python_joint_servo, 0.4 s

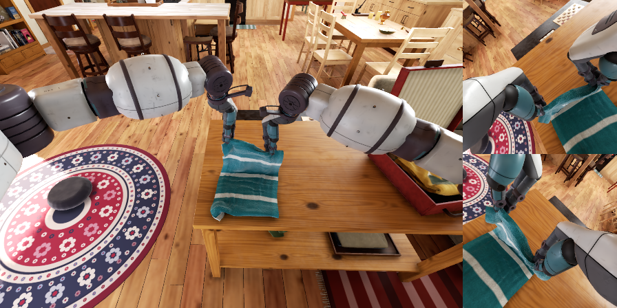R joints 90 44 -71 102 60 -80 43, 731 -149 942, -27 -5 -96, 94 20 -28, 0, tips 22 49 154, 31 63 155, 7 62 154. L joints 106 30 -88 91 72 -76 55, 759 11 970, -35 1 -94, -93 16 34, 0, tips 21 -52 153, 30 -66 156, 7 -59 152. Torso joints 483. Base. Head 0 45. Camera 196 0 1449, 71 0 -71, 0 -100 0
right.servo_j([1.563, 0.767, -1.243, 1.777, 1.054, -1.397, 0.753])
right.gripper.move(0.000)
right.move_thumb(0.022, 0.049, 0.154)
right.move_index(0.031, 0.063, 0.155)
right.move_middle(0.007, 0.062, 0.154)
left.servo_j([1.841, 0.517, -1.544, 1.588, 1.249, -1.330, 0.952])
left.gripper.move(0.000)
left.move_thumb(0.021, -0.052, 0.153)
left.move_index(0.030, -0.066, 0.156)
left.move_middle(0.007, -0.059, 0.152)
torso.move(0.483)
base.move(0.000, 0.000, 0.000)
head.move(-0.002, 0.785)

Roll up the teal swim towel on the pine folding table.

right.servo_j([1.533, 0.729, -1.258, 1.673, 1.006, -1.316, 0.723])
right.move_thumb(0.026, 0.086, 0.136)
right.move_index(0.028, 0.037, 0.143)
right.move_middle(0.007, 0.051, 0.148)
left.servo_j([1.794, 0.466, -1.551, 1.451, 1.222, -1.270, 0.880])
left.move_thumb(0.026, -0.087, 0.137)
left.move_index(0.028, -0.038, 0.143)
left.move_middle(0.007, -0.053, 0.148)
